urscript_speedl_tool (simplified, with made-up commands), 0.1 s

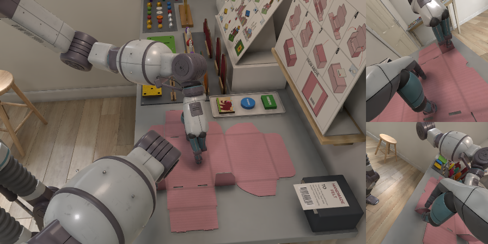R -97 722 565, 0 100 0, -7 0 100, 5, tips 22 40 153, 24 76 154, 9 55 93. L 17 752 707, 1 100 0, -25 0 97, 55, tips 22 -5 153, 21 -106 154, 8 -54 90. Base. Camera 775, -2 67 74, 100 2 0

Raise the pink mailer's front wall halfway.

right: speedl(in_tool([0.000, 0.000, 0.000, 0.00, 0.00, 0.00]), a=5)
right: rq_move(254)
right: set_thumb([0.000, 0.000, 0.000])
right: set_index([0.001, 0.004, 0.009])
right: set_middle([0.000, 0.000, 0.011])
left: speedl(in_tool([0.000, 0.000, 0.000, 0.00, 0.00, 0.00]), a=5)
left: rq_move(169)
left: set_thumb([-0.001, 0.016, -0.001])
left: set_index([-0.001, -0.019, 0.004])
left: set_middle([-0.004, 0.000, -0.013])
set_base([0.000, 0.000, 0.00])
